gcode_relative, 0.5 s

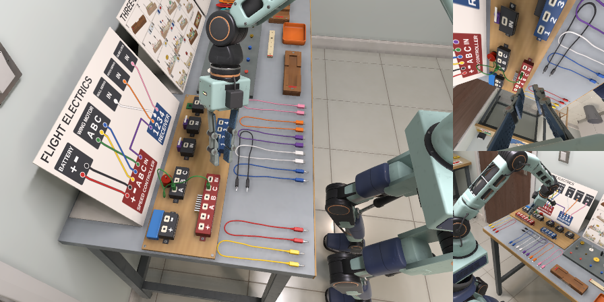R 552 50 134, -1 50 -87, -78 -54 -30, 24. Base. Camera 478 473 764, 8 -57 -82, -99 -13 -1

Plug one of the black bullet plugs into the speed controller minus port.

G91 G1 X-22.5 Y-14.3 Z-27.6 A10.3 B13.4 C-10.0 S24.0
